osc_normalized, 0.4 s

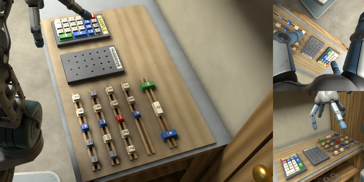R 276 292 281, -1 0 -100, -6 100 0, 122, tips 0 -69 157, 124 0 138, 0 72 158, -124 0 138. Camera 406 -336 865, 14 56 -82, 99 -10 10

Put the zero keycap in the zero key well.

[0.498, -0.263, -0.211, 0.004, 0.002, 0.077, -0.06, 0.000, 0.102, 0.000, 0.000, 0.000, 0.000, 0.000, -0.089, 0.000, 0.000, 0.000, 0.000]
